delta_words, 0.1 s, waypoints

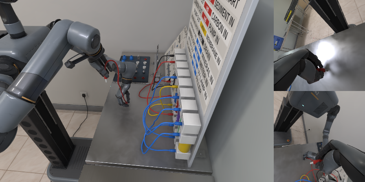R -146 407 567, 37 93 5, -45 14 88, 4, tips 15 37 123, 25 59 126, 6 56 125, -13 49 120. L -89 754 739, 34 93 -11, 78 -22 58, 7, tips 17 -37 123, 25 -61 124, 6 -59 124, -14 -59 121. Base. Camera 791, -2 67 74, 100 3 0

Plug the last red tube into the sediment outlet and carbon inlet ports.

R away 1 close 4t503514496i499488496m500496497r500500500 L right 0 close 7t504477490i499514494m500507497r500503500 B500500500
